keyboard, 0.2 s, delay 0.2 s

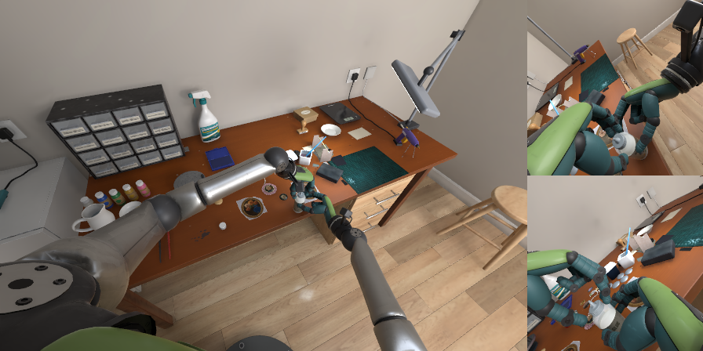R 146 642 471, -88 27 40, 42 0 91, 31, tips 15 23 124, 23 69 125, 6 68 125, -10 43 56, -22 42 51. L 133 601 474, -1 100 -1, -89 -1 -46, 32, tips 15 -23 124, 24 -71 126, 6 -70 125, -10 -40 66, -21 -39 59. Camera 702, 0 73 68, 100 0 0

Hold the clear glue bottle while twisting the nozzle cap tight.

R> x15 thumb 0 -1 1 middle 0 1 1 L> q22 x1
